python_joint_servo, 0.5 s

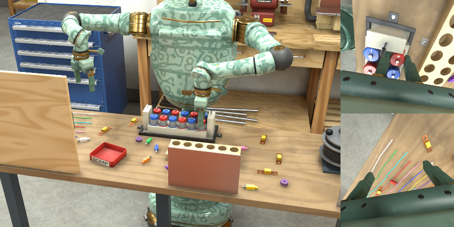R joints 119 89 -107 124 -125 115 -144, 348 -411 178, 0 0 -100, 62 78 0, 110. L joints 96 31 -104 117 110 -93 25, 390 98 79, 1 0 -100, 100 0 1, 31. Torso joints 342. Base. Camera 1828 294 917, -85 -19 -49, -21 98 -1
right.servo_j([2.074, 1.551, -1.876, 2.164, -2.179, 2.003, -2.522])
right.gripper.move(0.110)
left.servo_j([1.676, 0.538, -1.809, 2.040, 1.927, -1.622, 0.429])
left.gripper.move(0.031)
torso.move(0.342)
base.move(0.000, 0.000, 0.000)

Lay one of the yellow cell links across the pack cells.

right.servo_j([2.071, 1.552, -1.877, 2.157, -2.180, 1.999, -2.519])
right.gripper.move(0.070)
left.servo_j([1.679, 0.540, -1.809, 2.042, 1.930, -1.623, 0.430])
left.gripper.move(0.046)
